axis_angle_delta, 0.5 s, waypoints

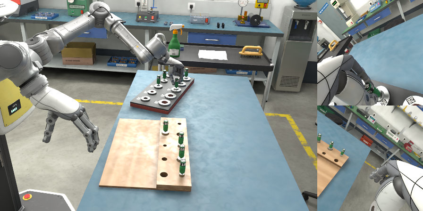R 495 -354 262, 0 0 -100, 100 0 0, 104, tips 9 -10 133, 25 112 135, 7 113 135, -11 113 131. L 687 511 81, 5 2 -100, -82 -58 -5, 6, tips 16 -36 134, 17 -67 136, 7 -48 68, -11 -47 60. Base. Camera 795 -954 694, -12 88 -46, 99 15 3

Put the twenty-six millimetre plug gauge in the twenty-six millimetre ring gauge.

right position: 0.0 0.1 0.0
left position: 0.1 -0.7 3.5; rotation: 0.95 0.32 0.04 0.7; gripper: 1.9; thumb: -0.2 1.1 -0.1; index: -0.1 -0.9 0.0; middle: 0.0 0.1 0.4; ring: 0.0 0.1 0.4
base: 0.0 0.0 0.0
